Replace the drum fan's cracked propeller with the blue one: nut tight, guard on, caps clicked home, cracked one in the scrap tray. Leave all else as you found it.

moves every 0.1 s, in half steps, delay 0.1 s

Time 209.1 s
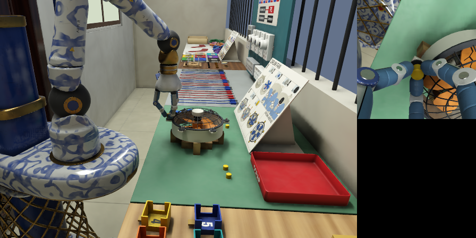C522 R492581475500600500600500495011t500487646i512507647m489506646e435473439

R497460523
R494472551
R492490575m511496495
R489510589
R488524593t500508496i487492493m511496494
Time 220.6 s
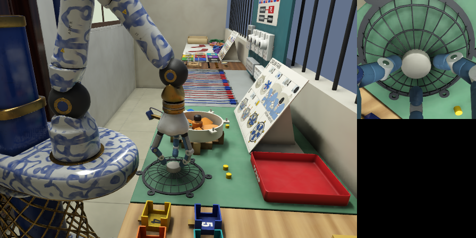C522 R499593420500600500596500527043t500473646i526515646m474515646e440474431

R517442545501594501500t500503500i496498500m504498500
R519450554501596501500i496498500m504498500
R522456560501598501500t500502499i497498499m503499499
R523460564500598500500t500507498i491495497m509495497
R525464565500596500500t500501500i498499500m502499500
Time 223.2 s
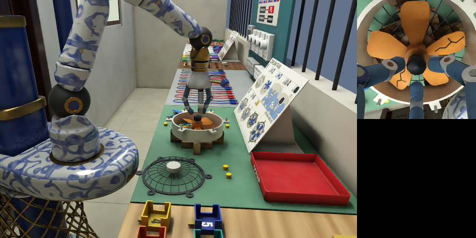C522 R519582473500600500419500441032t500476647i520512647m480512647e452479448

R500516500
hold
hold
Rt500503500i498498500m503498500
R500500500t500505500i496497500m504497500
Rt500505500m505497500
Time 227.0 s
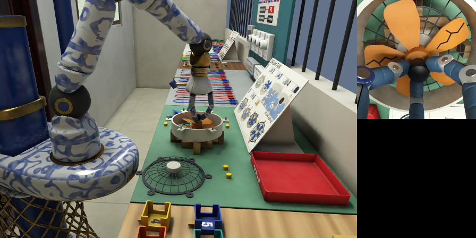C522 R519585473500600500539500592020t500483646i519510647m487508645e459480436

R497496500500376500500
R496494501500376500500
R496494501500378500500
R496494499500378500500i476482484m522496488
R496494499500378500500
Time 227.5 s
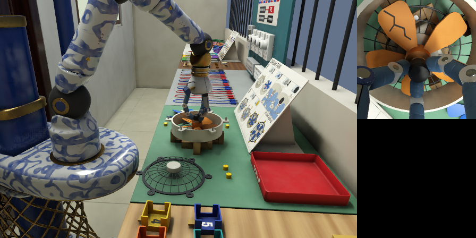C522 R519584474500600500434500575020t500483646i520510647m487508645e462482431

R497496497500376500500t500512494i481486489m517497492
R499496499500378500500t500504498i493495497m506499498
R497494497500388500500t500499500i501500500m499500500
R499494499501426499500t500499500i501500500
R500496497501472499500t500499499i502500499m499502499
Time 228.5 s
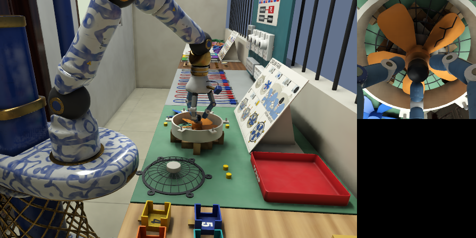C522 R519584473500600500401500485040t500472646i526514647m477514645e464484425

R500500500500502500500t500500501i498500500m499500501
R500500500500540500500t500502500i496499499m503498500
R500500500500588500500t500500501i499500500m500500501
R500498500500616500500t500502500i498499500m501499500
R500498500500622500500t500501500i500500501
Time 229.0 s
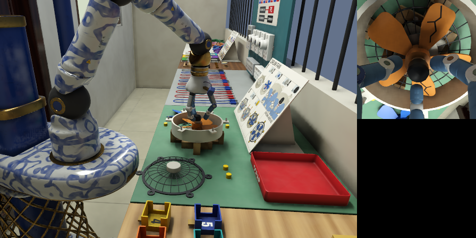C522 R519584473500600500407500537040t500472647i524514646m475514647e462482429

R500498500500622500500t500501500
R500500500500622500500
R500500500500622500500
R499500499499622501500
R499498499500620503500
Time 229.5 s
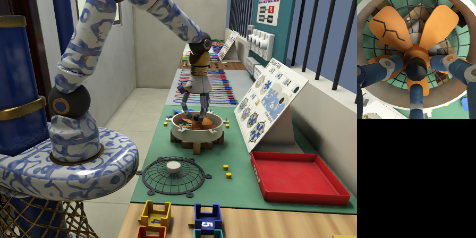C522 R519584473500600500492500600039t500473647i524514647m476514646e459481435

R500498500500622500500
R501500499500622500500
R500500500500622500500
R500500500500622500500
R500500500500624500500
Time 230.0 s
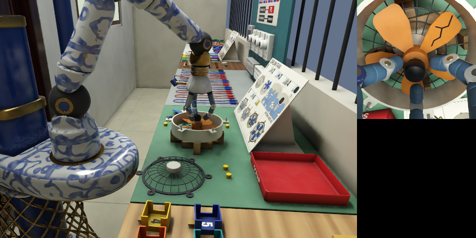C522 R519584473500600500586500551039t500473647i524514647m476514646e457480439

R500498500500624500500
R500498500500624500500t500502500i498499500
R500500500500622500500t500503499i496498498m503499499
R500500500500622500500t500501500i499499500m501500501
R500498500500624500500m501499500
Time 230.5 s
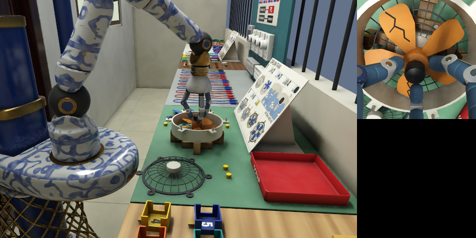C522 R519584473500600500582500443035t500475646i521512646m478513646e456480443

R500498500500620500500
R500500500500622500500
R500500500500622500500
R499500499500624500500
R500500500500620500500t500502500i498499500m501500501
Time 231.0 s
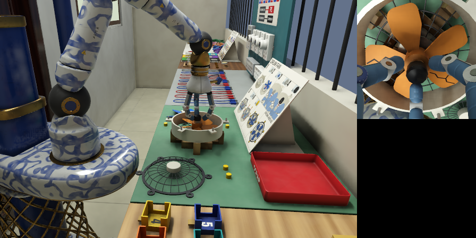C522 R519584473500600500485500401036t500474647i522513647m477513646e454480446

R500500500500604500500t500505500i495497500m504498501
R500500500500582500500t500505500m504498500
R500500500500548500500t500505500i495497500m505497500
R500500500499520501500t500505500i494497500m506497500
Rt500505500i498500500m501499500
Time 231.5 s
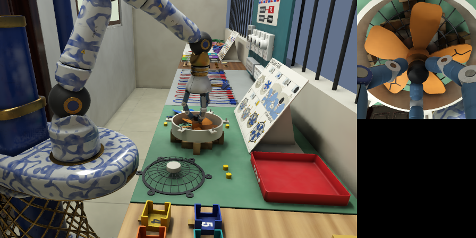C522 R519584473500600500431500428025t500481647i518510648m481511648e453480448

Rt500503500i499500499
Rt500503498i492496496m507496496
Rt500507496i487493494m512493494
Rt500510495i484491492m515491492
R499500499
Rt500509496
Ri485493493m514493494
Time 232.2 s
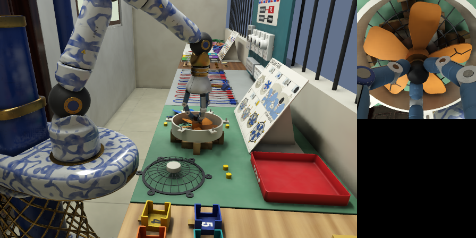C522 R519584473500600500431500428022t500483646i517509647m483509647e453480448

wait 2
R500500500500452500500
R500500500500404500500
R500498500501382499500
R500498500501380499500m515495493
R501500499500376500500
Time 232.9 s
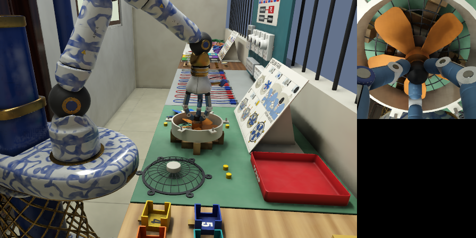C522 R519584473500600500501500400022t500483646i516510647m482508647e454480445

R501500499500376500500
R501500499500376500500i487491493m516496493
R501500499501378499500
R503500500500376500500
R503500500500378500500i488492493m516497493
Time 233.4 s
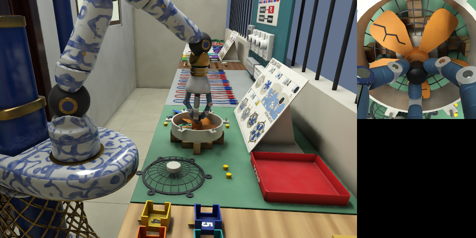C522 R518584473500600500590500457022t500482646i516509647m482508647e456480442

R503500500500376500500
R503500500501378499500
R503500500501376499500
R504500501500376500500m515498494
R503500503500376500500
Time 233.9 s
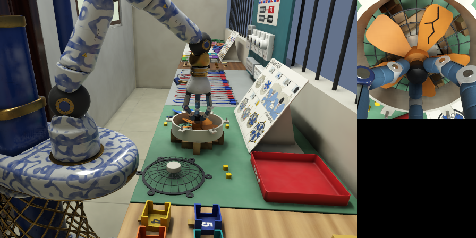C522 R519584473500600500578500563022t500482646i517508647m483509646e457480438

R501500501500378500500
R500500503500378500500
R500500503500378500500
R499500501500376500500
R499500501500376500500
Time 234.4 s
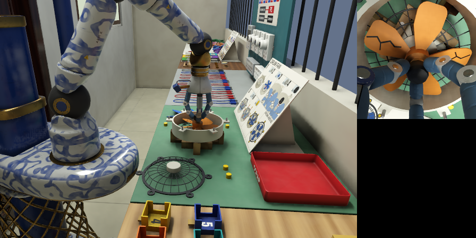C522 R519584473500600500477500597022t500482646i518508647m483509646e460481434

R499500501500376500500
R499500501500376500500
R497500503500378500500
R496500501501378501500t500508496i489495495m511497496
R497500500501378501500t500503499i496498499m504499499
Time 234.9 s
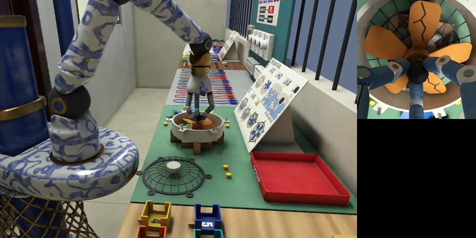C522 R519584473500600500402500521022t500482646i518508647m484509646e463483428

R497500500500386500500t500499500i500501500m499500500
R497500500500428500500t500499500i501501500m499501500
R497502500500472500500t500498500i502501500m499502500
Rt500498500i502501500m499502500
Rt500494500i505503500m496504500
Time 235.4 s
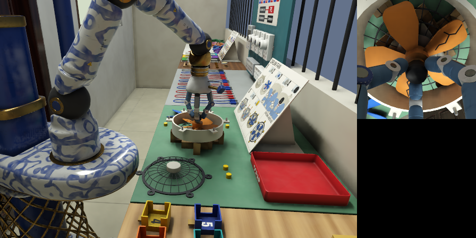C522 R519584473500600500406500467027t500479647i520510647m481510647e465484424

Rt500491500i506504500m494504500
R500498500500518500500t500497500i502502500m498502500
R500498500500564500500t500498500i501502500m498501500
R500500500500604500500
R500500500500622500500
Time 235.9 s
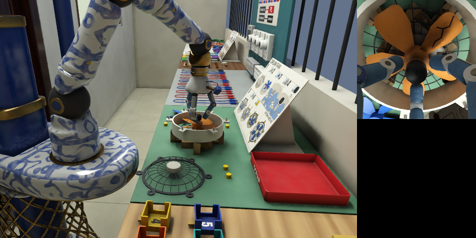C522 R519584473500600500400500508038t500473647i523513647m477513647e463483427

R501498499500622500500
R501498499500622500500
R500498500500622500500
R500498500500622500500
R500498500500622500500
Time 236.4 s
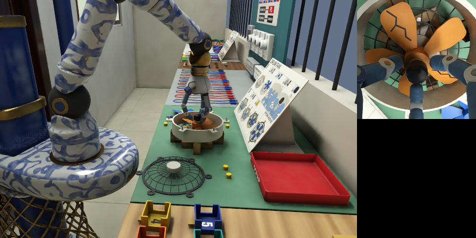C522 R519584473500600500464500593039t500473647i523513647m477513647e460481433

R500500500499622501500
R500500500500622500500
R500500500500622500500
R499498499500622500500
R500500500500622500500
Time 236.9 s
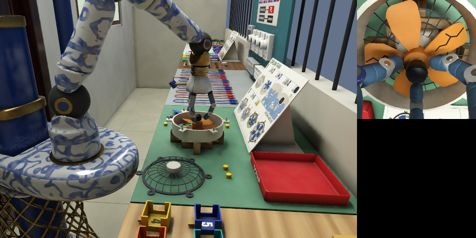C522 R519584473500600500569500572039t500473647i523513647m477513647e458480438

R500500500500622500500
R500500500500622500500
R500498500500622500500t500502500i499499500m501499500
R500498500500622500500
R500500500500624500500
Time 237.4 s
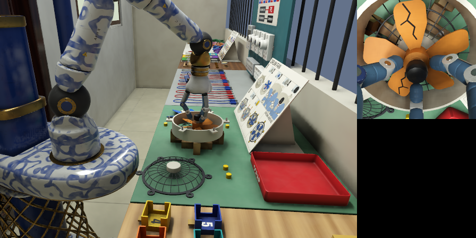C522 R519584473499600500595500470037t500474647i523513647m477513647e456480442

R500500500500624500500
R500500500500622500500
R500498500499620499500
R500498500499622499500
R500500500500622500500
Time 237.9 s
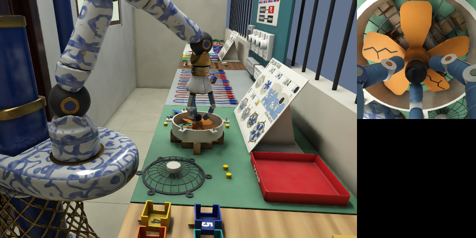C522 R519584473500600500514500401036t500475647i523513647m477512647e454480445

R500500500500622500500t500505500i495497500m505498500
R500500500500618500500
R499500501500598500500t500506500i494497500m505497500
R499500499500554500500t500506500i494497500m505497500
Rt500501500i494497500m505497500
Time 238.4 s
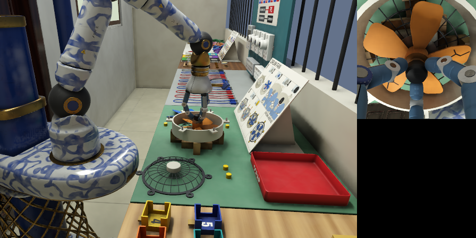C522 R519584473500600500431500427025t500480647i518510648m482510647e453480448

Rt500503499i496499499m503498499
R500500500t500507497i492496496m507496496
R500500500500482500500t500511495i488494493m512494493
R500500500500438500500t500512494i486493492m513492492
R500498500500400500500t500511495
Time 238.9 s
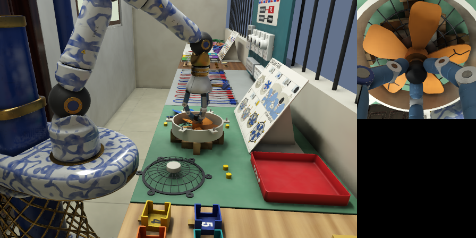C522 R519584473500600500445500416022t500481647i516509647m483509647e454480447

R497498500500382500500m513493493
R497498500500378500500i488493493
R499498499500376500500
R499498499500376500500
R499498499500378500500
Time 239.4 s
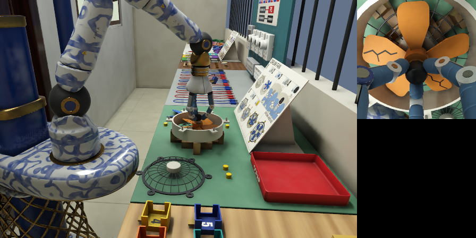C522 R519584473500600500550500414022t500481647i516508647m483509646e455480444

R499498499500378500500
R500498497500378500500
R500498497501378501500
R501498499500378500500
R501498499500378500500
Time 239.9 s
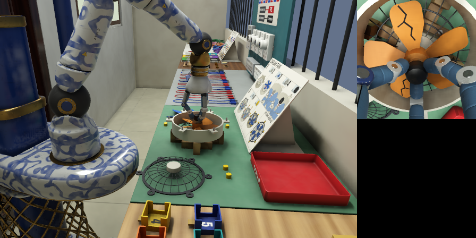C522 R519584473500600500600500508022t500481647i516508647m484510646e457480440

R501498499500378500500
R501498499500376500500
R501498499500378500500
R501498499500378500500
R500498500500376500500
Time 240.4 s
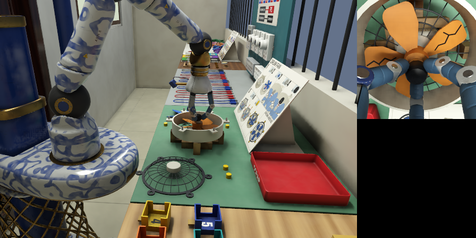C522 R519584473500600500537500593022t500481647i517508647m484510646e458480436

R500498500500376500500
R500498500500376500500
R500498500500378500500
R500500500500376500500
R500500500500376500500
